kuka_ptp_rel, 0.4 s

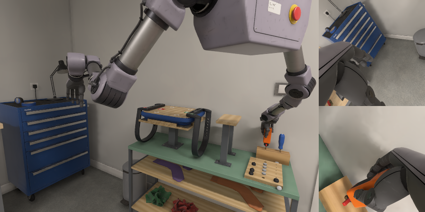R joints -6 41 51 20 -21 28, 311 -725 876, -8 -15 -99, 81 -58 2, 31, tips 31 25 123, 23 73 126, 5 69 125, -12 62 120, -32 66 109. L joints 24 24 90 24 -77 0, 592 425 1121, 0 0 -100, -100 0 0, 96, tips 15 12 123, 26 -105 124, 5 -106 125, -16 -106 122, -40 -102 103. Torso joints 668. Base. Camera -352 484 1263, 87 -47 -17, -47 -88 2

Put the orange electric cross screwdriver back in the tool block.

R: PTP_REL {A1 0.02, A2 -0.10, A3 -0.19, A4 -0.05, A5 0.18, A6 -0.04}
R: GRIP(31.6)
R: SET_thumb({thumb_x 4.9, thumb_y -44.2, thumb_z 21.1})
R: SET_index({index_x 2.0, index_y 30.3, index_z 9.2})
R: SET_middle({middle_x 0.0, middle_y 11.1, middle_z 4.0})
R: SET_ring({ring_x 0.0, ring_y 5.5, ring_z 1.8})
R: SET_little({little_x 0.4, little_y 1.2, little_z 0.0})
